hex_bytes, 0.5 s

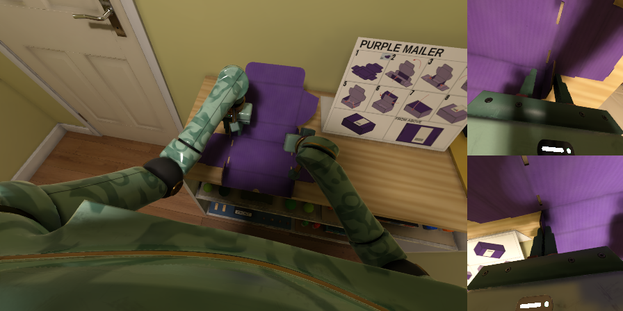R 213 514 345, 12 70 70, -98 0 18, 2. L 0 532 391, 1 100 1, -99 1 17, 34. Base. Camera 570, 0 88 48, 100 0 0

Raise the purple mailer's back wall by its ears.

800800800800800800FFF7FD7FF805800800800FFF800800800
